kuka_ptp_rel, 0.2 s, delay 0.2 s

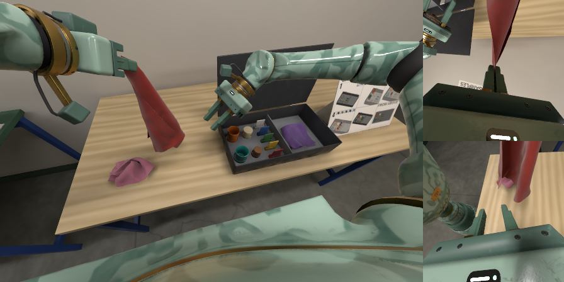R joints 100 49 -107 105 -57 59 -92, 422 -91 269, -19 74 -64, 96 28 4, 35. L joints 138 44 -111 133 -132 61 -120, 459 81 451, 72 -40 -57, 49 87 0, 2. Torso joints 379. Base. Head -14 55. Camera 122 -17 604, 56 -14 -82, -24 -97 0

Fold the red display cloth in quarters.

R: PTP_REL {A1 -6.37, A2 2.18, A3 3.28, A4 0.81, A5 5.44, A6 -5.62, A7 -1.78}
L: PTP_REL {A1 -0.01, A2 0.07, A3 -0.01, A4 0.01, A5 0.01, A6 -0.03, A7 -0.03}
L: GRIP(0.0)
